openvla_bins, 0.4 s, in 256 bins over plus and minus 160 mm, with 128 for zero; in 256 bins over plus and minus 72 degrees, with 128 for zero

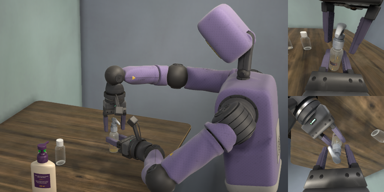R -97 101 1582, -3 93 35, -95 9 -30, 46. L -102 140 1597, -76 -25 60, 65 -26 71, 29. Camera 781, 2 -93 -35

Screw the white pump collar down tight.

127 127 127 128 128 128 120 128 128 128 128 128 128 86
